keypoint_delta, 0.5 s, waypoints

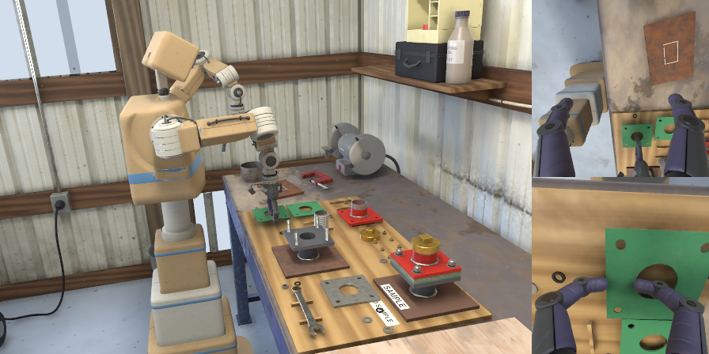R -18 703 1616, 1 100 0, -20 0 98, 31, tips 0 -24 130, 0 24 131. L -142 498 1933, 0 100 0, 98 0 19, 126, tips 0 75 146, 0 -74 147. Base. Camera 740, -2 32 95, 100 7 0

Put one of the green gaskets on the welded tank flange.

R531450411495500512501500484t500514493i500479489 L500500500500501498500499502 B500501500
